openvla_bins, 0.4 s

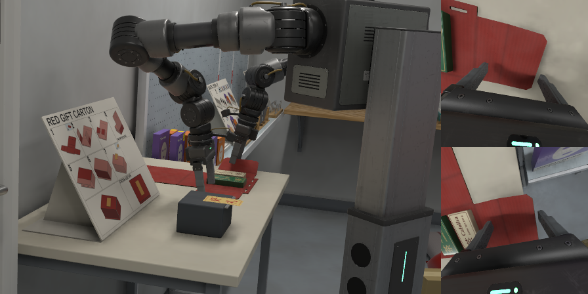R 52 37 2213, -29 94 17, 21 -11 97, 95. L -40 108 1846, 11 97 22, -22 24 -95, 106. Base. Camera 506, 7 -98 -20

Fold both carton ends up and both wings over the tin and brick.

128 138 131 128 128 128 220 120 141 131 128 128 128 246 128 128 128
